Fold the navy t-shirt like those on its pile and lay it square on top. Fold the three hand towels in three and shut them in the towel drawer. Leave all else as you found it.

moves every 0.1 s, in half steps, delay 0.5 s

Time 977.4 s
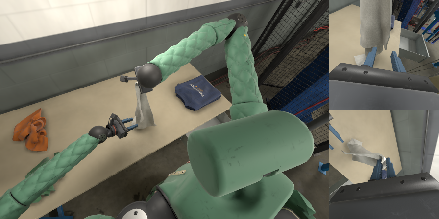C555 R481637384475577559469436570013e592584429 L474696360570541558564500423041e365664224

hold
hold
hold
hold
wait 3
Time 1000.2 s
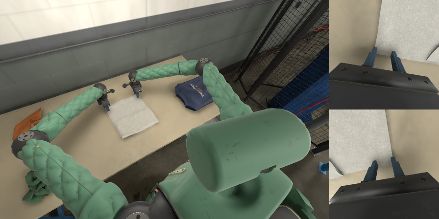C555 R463754457500600499444501583038e579650436 L409754420501600499556499417040e382655304

R502500498 L500500498
R502502498 L500502498
R502502498 L502504498
R500502498 L502504498
R500504498 L502504498
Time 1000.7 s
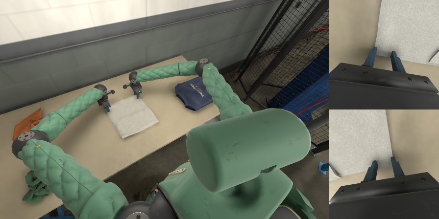C555 R463755457500600500444500583038e579651436 L409755420500600500556500417040e382655303

hold
L500504498
hold
R502504498
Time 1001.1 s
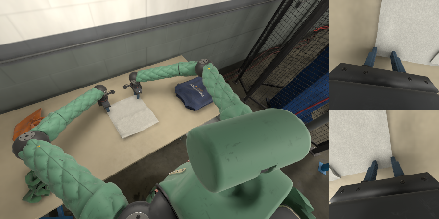C555 R463756457500600500444500583038e579652436 L409756420500600500556500417040e382656304

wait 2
R502504498500500500497 L502504496500498500495
R504502496
R504502494500500500495 L504504494500500500490
R504504494 L504504492500500500495
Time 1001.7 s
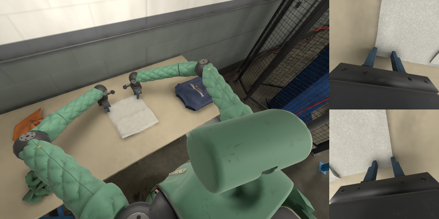C555 R463756457500600500444500583038e579652435 L409756420500600500555500417040e382656304

R506504494500500500495 L504502492500500500497
R506502492 L504504492
R506502492500500500495 L504504492500500500492
R506504494 L506502492
R506504494500500500495 L504504492500500500495
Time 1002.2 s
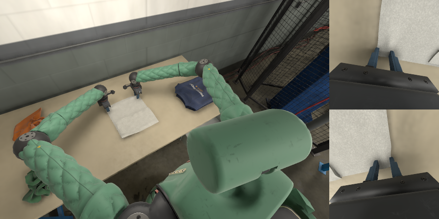C555 R463756456500600500444500583031e579652436 L409756420500600500556500417029e382656304

L504504492
R506504494500500498495 L504504492500500500495
R506504494 L504504492
R506504494500500500494 L504504492498500500494
